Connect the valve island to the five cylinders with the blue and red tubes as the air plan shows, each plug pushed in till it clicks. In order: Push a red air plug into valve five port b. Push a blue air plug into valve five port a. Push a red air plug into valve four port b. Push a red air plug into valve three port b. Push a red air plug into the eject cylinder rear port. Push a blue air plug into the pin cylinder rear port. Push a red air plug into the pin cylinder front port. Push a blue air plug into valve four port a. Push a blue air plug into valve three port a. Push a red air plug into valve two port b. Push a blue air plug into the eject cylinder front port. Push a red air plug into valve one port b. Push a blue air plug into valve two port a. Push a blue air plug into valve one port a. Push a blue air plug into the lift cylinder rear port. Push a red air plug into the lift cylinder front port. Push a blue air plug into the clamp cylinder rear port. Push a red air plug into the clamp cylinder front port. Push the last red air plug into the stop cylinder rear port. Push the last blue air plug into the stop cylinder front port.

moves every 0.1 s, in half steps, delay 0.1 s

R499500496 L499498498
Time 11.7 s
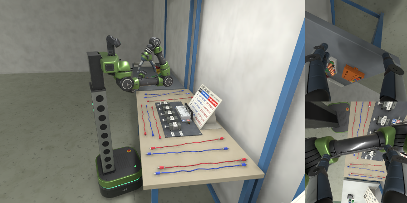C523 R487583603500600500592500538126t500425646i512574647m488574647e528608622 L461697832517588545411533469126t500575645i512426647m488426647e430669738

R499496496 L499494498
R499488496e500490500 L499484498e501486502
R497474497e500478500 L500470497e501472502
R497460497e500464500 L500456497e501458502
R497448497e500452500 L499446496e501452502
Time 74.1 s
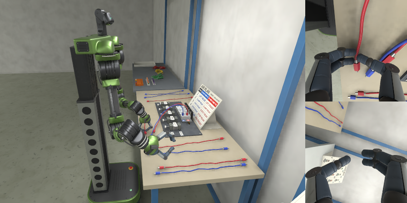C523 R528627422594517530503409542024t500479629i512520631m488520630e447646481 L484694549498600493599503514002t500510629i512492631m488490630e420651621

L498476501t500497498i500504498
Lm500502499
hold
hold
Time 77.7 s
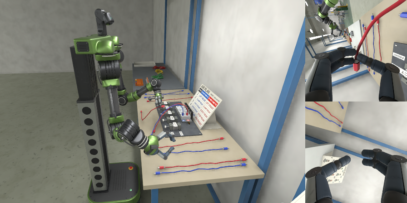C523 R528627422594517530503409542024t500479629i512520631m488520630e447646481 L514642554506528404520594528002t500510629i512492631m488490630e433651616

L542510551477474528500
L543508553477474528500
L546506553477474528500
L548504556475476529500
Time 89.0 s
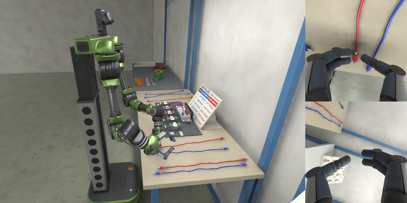C523 R528627422594517530503409542024t500479629i512520631m488520630e447646481 L508691500493600501522503403019t500518629i512483630m488482630e452639583

L498534501t500498500i500502500m500502500
L498518501t500497502i500504501m500504501
hold
Lt500497501i500504500m500504500
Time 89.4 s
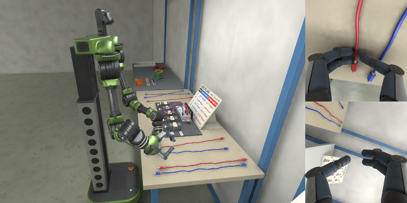C523 R528627422594517530503409542024t500479629i512520631m488520630e447646481 L509698500494600502522503403014t500515628i512485630m488485630e452639582

Lt500496501i500505500m500505500
Lt500496501i500505500m500505500
Lt500496501i500505500m500505500
Lt500496501i500505500m500499500
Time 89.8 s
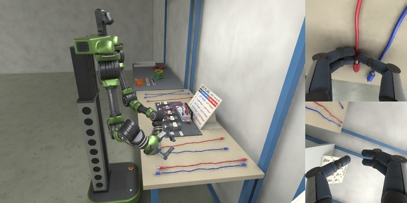C523 R528627422594517530503409542024t500479629i512520631m488520630e447646481 L509698500494600501522503403004t500511629i512490631m488490631e452639582

Lt500500501i500506499
Li500506499m500499499
L497494505t500499499i500502499m500502499
L495480504t500496497i500503497m500504498
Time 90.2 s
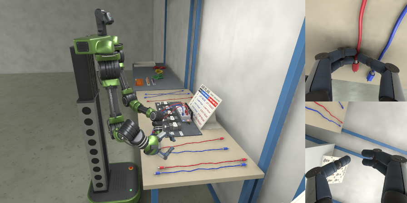C523 R528627422594517530503409542024t500479629i512520631m488520630e447646481 L509698500494600501522503403003t500511630i512493632m488488631e452639582

L497458503t500492495i500505496m500506497
L497442503t500493496i500505497m500505498
L497452503t500496498i500503498m500503499
Lm500502499
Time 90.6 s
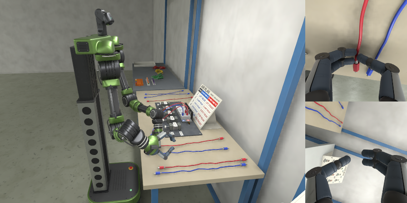C523 R528627422594517530503409542024t500479629i512520631m488520630e447646481 L509692500494600502522503403001t500510629i512493631m488490630e452639583

hold
hold
hold
L503466497493510498500
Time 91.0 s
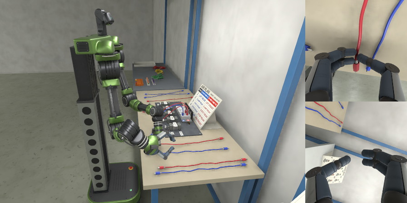C523 R528627422594517530503409542024t500479629i512520631m488520630e447646481 L508689500494600502522503403002t500510629i512492631m488490630e452639582

L508432493486518496500
L514398488479526494500
L514382488478532493500
L514372488475534492500
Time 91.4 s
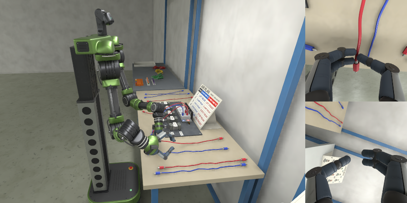C523 R528627422594517530503409542024t500479629i512520631m488520630e447646481 L510679499496600495514496401002t500510629i512492631m488490630e453639583

L513370491475534492500m500503499
L512368492474534491500t500495498i500505498
L510366494475534490500t500494497i500505497m500504498
L509368498475534490500t500493496i500506497
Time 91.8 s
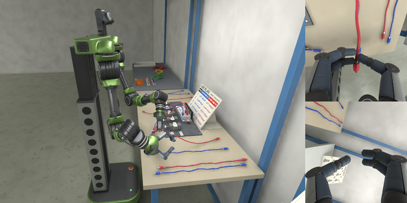C523 R528627422594517530503409542024t500479629i512520631m488520630e447646481 L513656496499598480492480402002t500510629i512492631m488490630e458636582

L507368499474534488500m500505497
L506368500474532488500t500492495i500507496
L501368502474532488500
L501366504473532487500
